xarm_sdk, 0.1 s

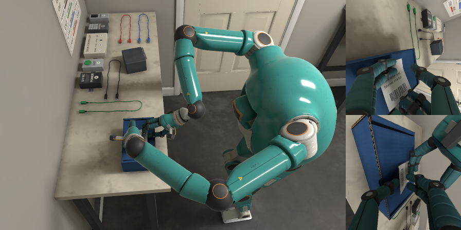R 549 38 110, 80 -3 -60, 60 -1 80, 13, tips 0 -16 146, 12 14 147, -12 14 146. L 622 28 111, 17 -73 -66, -24 -68 69, 28, tips 0 24 146, 12 -23 147, -12 -20 146. Base. Camera 520 691 1047, -7 -62 -78, -100 10 1
right.set_servo_cartesian([548.7, 37.8, 109.8, 126.8, 0.7, 88.1])
right.set_gripper_position(88)
right.move_thumb(0.0, -16.2, 146.1)
right.move_index(11.5, 13.7, 146.7)
right.move_middle(-11.5, 14.2, 146.3)
left.set_servo_cartesian([621.7, 28.5, 111.3, 133.4, -16.9, -2.7])
left.set_gripper_position(192)
left.move_thumb(0.0, 23.8, 145.7)
left.move_index(11.5, -22.9, 147.0)
left.move_middle(-11.5, -20.5, 146.4)
base.move(0.0, 0.0, 0.0)

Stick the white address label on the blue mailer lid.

right.set_servo_cartesian([547.9, 37.9, 107.8, 133.9, 0.7, 88.2])
right.set_gripper_position(81)
right.move_thumb(0.0, -15.1, 145.1)
right.move_index(11.5, 14.2, 146.6)
right.move_middle(-11.5, 13.5, 146.2)
left.set_servo_cartesian([621.7, 27.8, 102.2, 132.9, -16.7, -2.6])
left.set_gripper_position(251)
left.move_thumb(0.0, 24.5, 145.8)
left.move_index(11.5, -22.7, 147.1)
left.move_middle(-11.5, -38.5, 148.4)
base.move(0.1, -0.2, 0.0)
